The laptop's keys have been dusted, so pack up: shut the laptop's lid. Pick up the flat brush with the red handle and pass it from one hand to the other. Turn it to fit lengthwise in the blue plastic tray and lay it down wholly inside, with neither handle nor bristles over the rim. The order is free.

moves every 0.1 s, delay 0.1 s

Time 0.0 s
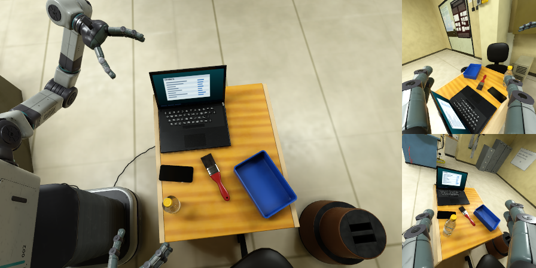C570 R461666240539538584588459477126t500425646i512574647m488574647e409708129 L439656375581523446442522421126t500575645i512426647m488426647e350722380

R499499499 L499498499
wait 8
L499500499t500499500i500501500m500501500
L503504504500499502500t500494500i500506500m500506500
L508510510499497505500t500488500i500512500m500512500
L515519518497494509500t500488500i500512500m500512500
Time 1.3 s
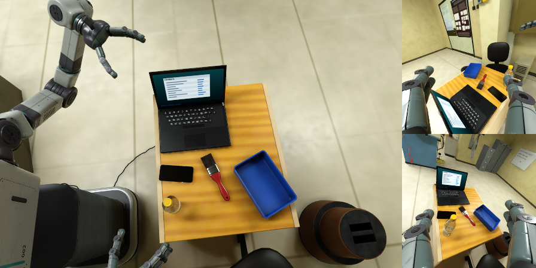C570 R461666240539538584588459477126t500425646i512574647m488574647e409708129 L441659377581525448443519420120t500569646i512432647m488432647e350722380

L520527524496492512500t500490500i500511500m500511500
L523531529496491514500t500493500i500511500m500511500
L524532530497491514500t500495500i500511500m500511500
L525532530497490514500t500495500i500511500m500511500
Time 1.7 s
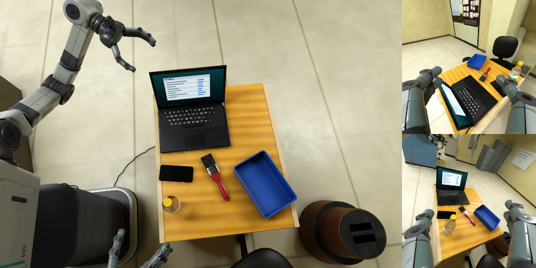C570 R461666240539538584588459477126t500425646i512574647m488574647e409708129 L451672389581538455450504413095t500558646i512446647m488446647e348718383

L525532529497490514500t500494500i500504500m500504500
L524532529496490514500t500493500i500504500m500504500
L524532529496490514500t500492500i500504500m500504500e510481510
L525532530496490515500t500501500i500503500m500503500e515479509
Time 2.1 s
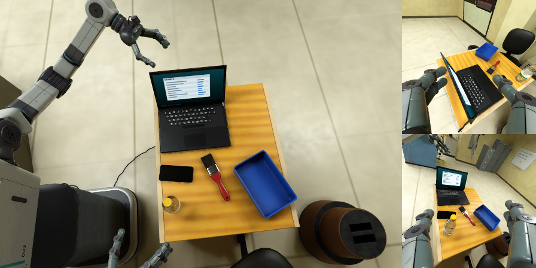C570 R461666240539538584588459477126t500425646i512574647m488574647e409708129 L461685400578550463461492408083t500552646i512452647m488452647e348713386

L526532530497491515500t500493500i500510500m500510500e519477509
L525531530497491514500t500499500i500501500m500501500e523478507
L525532530497490514500t500496500e530481503
L525530529497490514500
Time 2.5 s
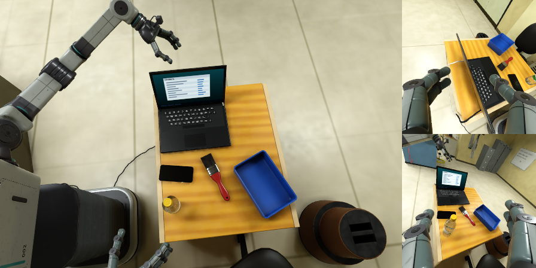C570 R461666240539538584588459477126t500425646i512574647m488574647e409708129 L473702415568566470479479405074t500548646i512457647m488457647e359702390

L524529527497491513500
L518522520498493510500
L513514513499495507500
L506505506
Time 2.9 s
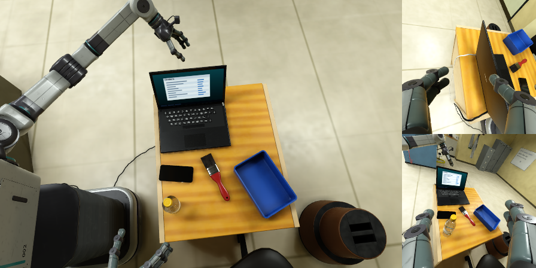C570 R461666240539538584588459477126t500425646i512574647m488574647e409708128 L481712425560575473492473404074t500547646i512455647m488455647e372696388

L502500500500499501500
L499498498
hold
hold
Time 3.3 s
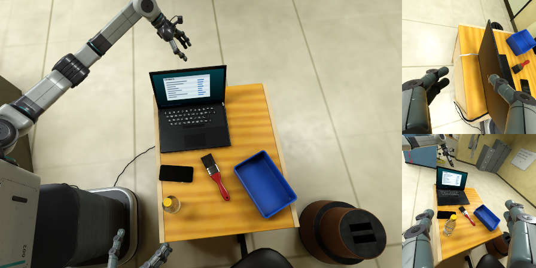C570 R461666240539538584588459477126t500425646i512574647m488574647e409708128 L482713425559576474493472404074t500547646i512455647m488455647e373695388

hold
L499497498
L498496497
hold
hold
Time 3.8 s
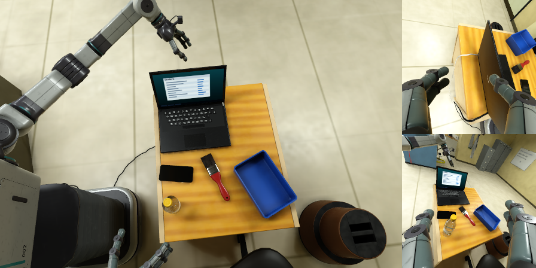C570 R461666240539538584588459477126t500425646i512574647m488574647e409708128 L482712425560576474493472404074t500547646i512455647m488455647e373695388

hold
R500499499501501500500t500503500i500497500m500497500 L499507496
R500500500501502501500t500509500i500491500m500491500 L500518493
R501502501501503503500t500512500i500488500m500488500 L501532488
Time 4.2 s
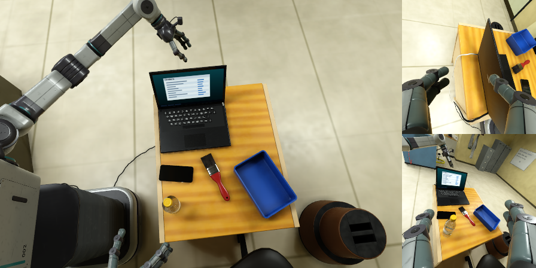C570 R461666240540537584588460476124t500429646i512570647m488570647e409708128 L482716424559576474493472404074t500547646i512455647m488455647e372697388

R503504502501504503500t500511500i500489500m500489500 L502538484
R505506503502505504500t500508499i500490499m500490499 L502530479
R505506504503507505500t500506500i500489500m500489500 L502511476502500500500e493515496
R505507503503507506500t500505500i500489500m500489500 L502495472507500500500
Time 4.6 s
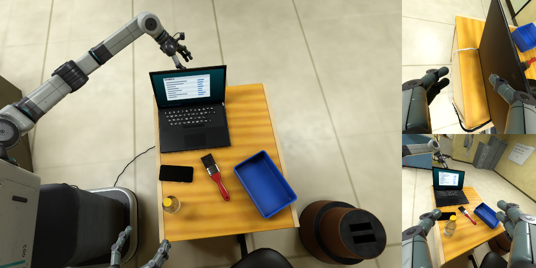C570 R464669242544538582589466468098t500441646i512556647m488556647e410709129 L483728416559576475493473404074t500546646i512455647m488455647e368704386

R505507503503507506500t500506500i500488500m500488500 L502486466511500501500t500500499
R506508504503508507500t500507500i500489496m500489496 L503480462514500502500
R506507504503508506500t500508500i500489491m500489491 L503481459514500502500
R506507504503508506500t500509500i500487485m500487485 L504483459511500501500
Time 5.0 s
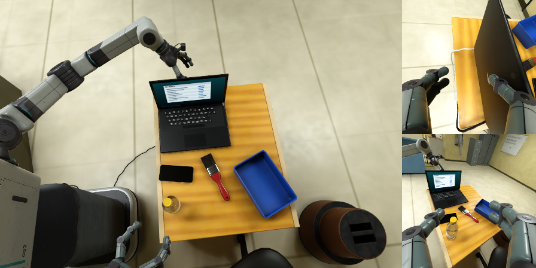C570 R466673244549539578587476457075t500448646i512541643m488541643e411710131 L484723402558581489494491401073t500546645i512455647m488455647e363704388

R506508504503508506500t500509497i500489488m500489488 L504487458508500501500e504500498
R506507505503507506500t500509493i500496493m500496493 L504491457505500500500e508504496
R506507504503507506500t500509490i500497497m500497497 L504496457503500500500e508506495
R506508504503508506500t500511487i500497499m500497499 L504503457e509508494
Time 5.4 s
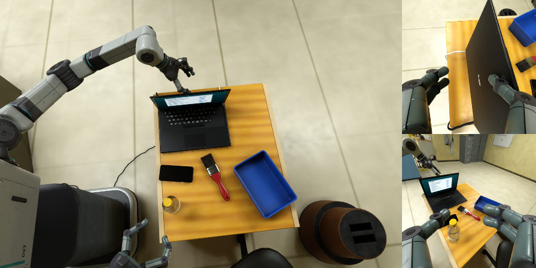C570 R470677246553540575584486447054t500460640i512531631m488531631e412711133 L486720385558582496494500400072t500545645i512455647m488455647e364704387

R506507504503508506500t500511490 L504507458501500500500t500502500e509509493
R506507505503507506500t500506499i500497499m500497499 L503514459503500501500t500503500e509510492
R506507504503507506500t500496503i500499500m500499500 L503518460504500501500e509511492
R506507504503508506500t500499499 L503522462505501501500e510512491
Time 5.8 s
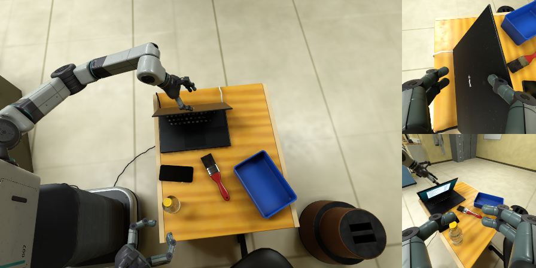C570 R473680248558542570579495438042t500468633i512528631m488528631e414712137 L488725369557582499494503400071t500544645i512455647m488455647e367708385

R506507505503508506500t500501496 L503526464507501500500t500505501
R507506505503508506500t500504496 L503528468508500501500
R506507505503508506500t500501499i500498499m500498499 L502530471508500501500
R506507504503507506500t500502500i500500499m500500499 L502528476507500501500t500504500
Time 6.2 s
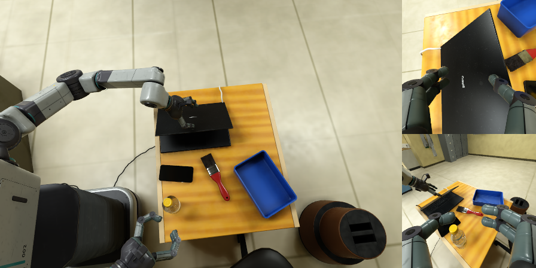C570 R476684251562544565571505430041t500470630i512528631m488528631e416714141 L489737356556582508494514401073t500546646i512455647m488455647e370712381

R506507504503507506500t500501500 L501528480506500501500
R506507504503508506500i500501500m500501500 L501527484506500500500
R506508505503508506500 L500527487506500500500
R506507505503507506500 L500524490
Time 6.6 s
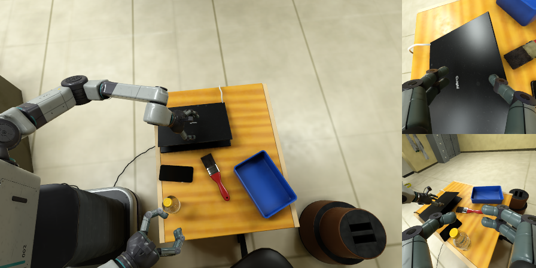C570 R479687253564547561562514423040t500471630i512528630m488528630e418716145 L490749349556582515494522403073t500546646i512455647m488455647e372716378

R506507505503507506500 L500521493502500501500e502511491
R506507505503508506500 L499521495
R506507505503508506500 L499519496501500500500
R506507505503507506500 L499518498
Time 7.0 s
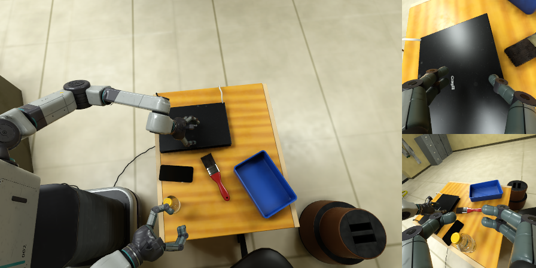C570 R482691255566550556552523418040t500471630i512528630m488528630e419717150 L490757347555582516494524403073t500545646i512455647m488455647e372720376

R507507505503507506500 L499516499
R507507505503508506500 L499514499t500505500
R507507505503508506500 L499517501t500506500
R507507506503507506500 L499519501t500508500
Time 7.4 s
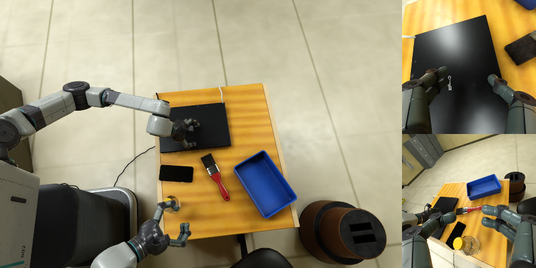C570 R485694257568553551540531414040t500471630i512528630m488528630e421718155 L490760346557581515494522403070t500543645i512455647m488455647e371720375

R508508506503507507500 L499520502
R509508506502508506500e503505516 Lt500511501
R509508506502508506500
R508508507503507506500 Lt500514502
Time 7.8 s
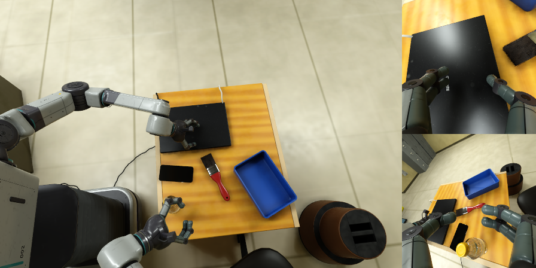C570 R488698259568558546528537412040t500471630i512528630m488528630e422720162 L490760346557581513493520402069t500541644i512455647m488455647e371721375

R508507507503507506500 Lt500514502
R508507506503508506500 Lt500515502
R508507506503508506500 L499518503t500516502
R507507506503507506500 L499513503t500517502
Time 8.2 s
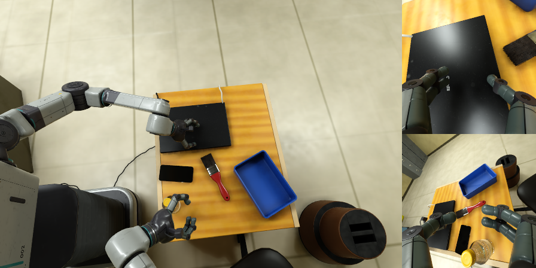C570 R491702262567562541514544411040t500471630i512528630m488528630e423720167 L490760346557581512493520402070t500542644i512455647m488455647e371721375

R507506505502507506500 L499506502
R507506504502506505500 L499497501t500516501
R505504504502505504500e504495504 L499488499t500515500
R502502502502504503500e505492499 L499482498t500511499
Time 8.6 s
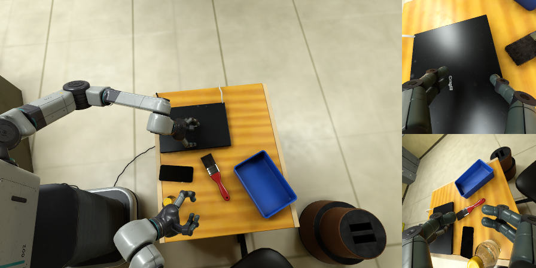C570 R495705264566566537503547412040t500471630i512528630m488528630e424720171 L490759347555582514493522403083t500556646i512455647m488455647e372720376

R500499499 L499478499t500499500
L497485500t500491500
R498499499500500500500e501497499 Lt500489500
Lt500491500
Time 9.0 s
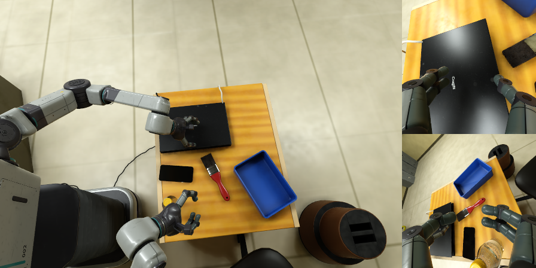C570 R495705264565566537501548412040t500471630i512528630m488528630e425718170 L490753347555582516493524403079t500551646i512455647m488455647e372718376

L500499500
R499499499 Lt500498500
hold
R498498499
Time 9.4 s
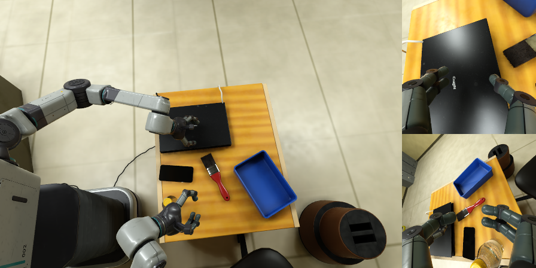C570 R495705264565566537501548412040t500471630i512528630m488528630e426718169 L490753347555582516493524403074t500547646i512455647m488455647e373718376

R498497498 L499499500
hold
hold
hold
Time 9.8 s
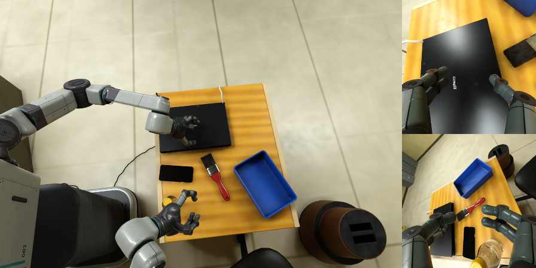C570 R495705264565566537501548412040t500471630i512528630m488528630e426718169 L490753347555582516493524403074t500547646i512455647m488455647e372718376

L499501499
L499504499
L499509499
L499511498
L499513498
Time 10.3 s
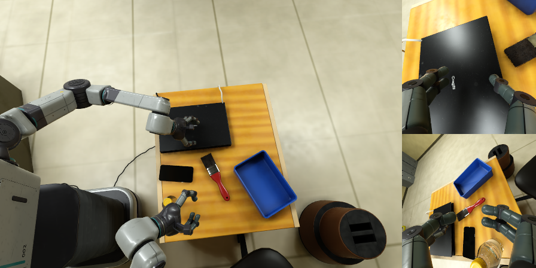C570 R495705264565566537501548412040t500471630i512528630m488528630e426718169 L490756347555582516494524403074t500547646i512455647m488455647e372719376

L499515499e500508494
L499517500t500501500
L499514499501500501500
L498516500t500502500
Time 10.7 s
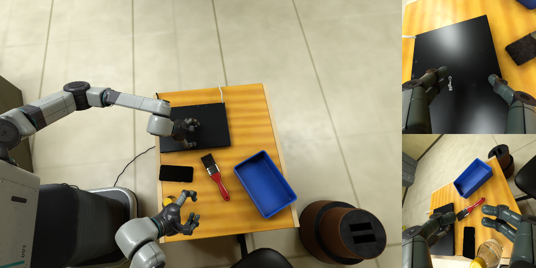C570 R494705264565566537501548412040t500471630i512528630m488528630e426718169 L490759346556581515493523403072t500544645i512455647m488455647e371720375

L498519501
L498520502t500505501
L498521502t500506502
L498521503t500508502
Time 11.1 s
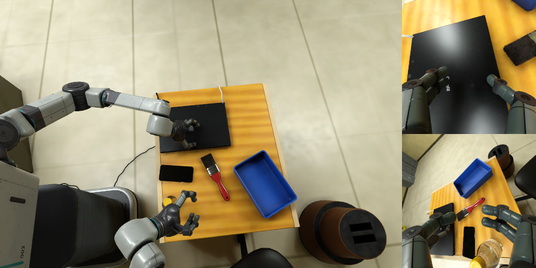C570 R494705263566566537501548412040t500471630i512528630m488528630e425718169 L491760346557581513493521402069t500541644i512455647m488455647e371721375

Lt500509502
Lt500511502
Lt500511502
Lt500512502
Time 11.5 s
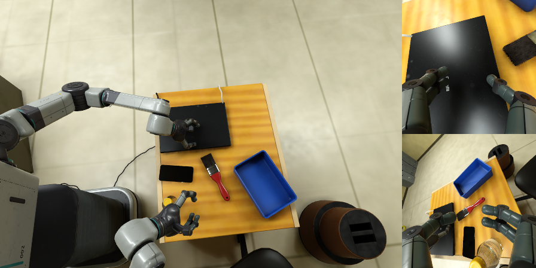C570 R494705263565566537501548412040t500471630i512528630m488528630e426718170 L491760346557581512493520402069t500542644i512455647m488455647e371721375

L498520502t500512502
L498515502t500513502
L498508501t500513502
L499498500t500513501
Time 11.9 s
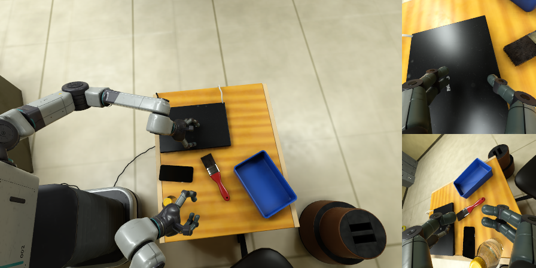C570 R494705264565566537501548412040t500471630i512528630m488528630e426718170 L490760347556582513493520402072t500544645i512455647m488455647e371720375

R499498500 L499488499
L498482498
L498479499t500499500
L497486499t500493500
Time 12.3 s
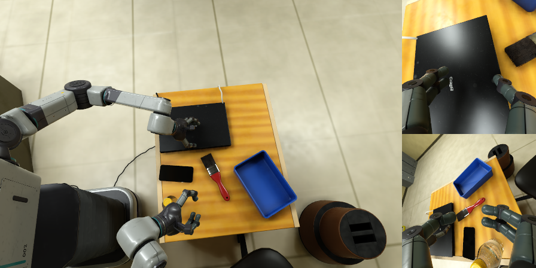C570 R495705264565566537501548412040t500471630i512528630m488528630e426718169 L491755347555582516493523403083t500556646i512455647m488455647e373718376

L499493499t500491499
hold
hold
L499499499
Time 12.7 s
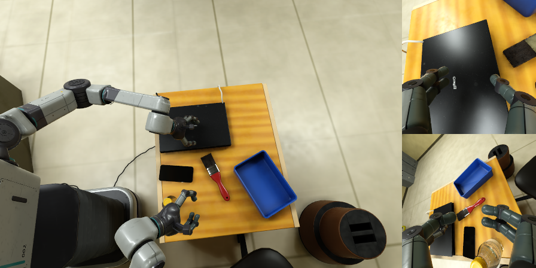C570 R494705264565566537501548412040t500471630i512528630m488528630e426718169 L490753347555582517493524403074t500547646i512455647m488455647e373718376

hold
L498499499
hold
hold
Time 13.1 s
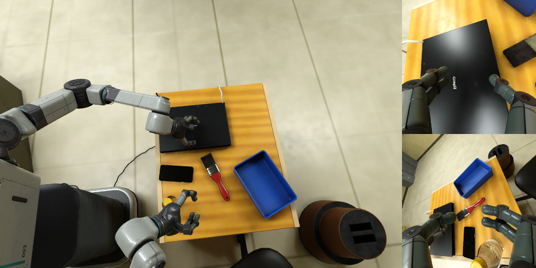C570 R494705264565566537501548412040t500471630i512528630m488528630e426718169 L490753347555582517493524403074t500546645i512455647m488455647e373718376

hold
L499501499
L499504499
L499510499
L499513499
